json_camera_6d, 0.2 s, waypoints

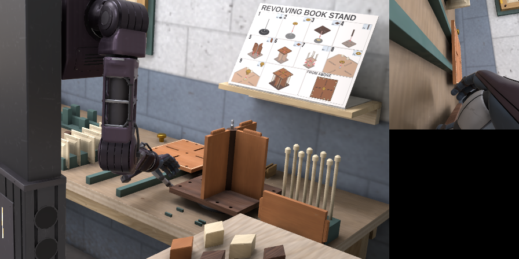R -73 156 1812, 61 69 39, -2 -48 88, 51, tips 13 8 104, 18 71 105, 3 71 105, -11 71 102, -23 73 92. Base. Camera 696, 6 -96 -27
{"arm": {"position": [-0.073, 0.156, 1.812], "rotation": [-0.792, 0.543, 0.280, -0.019, -0.480, 0.877], "gripper": 0.051, "thumb": [0.013, 0.008, 0.104], "index": [0.018, 0.071, 0.105], "middle": [0.003, 0.071, 0.105], "ring": [-0.011, 0.071, 0.102], "little": [-0.023, 0.073, 0.092]}, "base": [0.000, 0.000, 0.000]}

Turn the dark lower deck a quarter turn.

{"arm": {"position": [-0.073, 0.158, 1.807], "rotation": [-0.797, 0.536, 0.278, -0.018, -0.481, 0.876], "gripper": 0.051, "thumb": [0.013, 0.008, 0.104], "index": [0.017, 0.071, 0.105], "middle": [0.003, 0.071, 0.105], "ring": [-0.011, 0.072, 0.102], "little": [-0.023, 0.073, 0.091]}, "base": [0.000, 0.000, 0.000]}
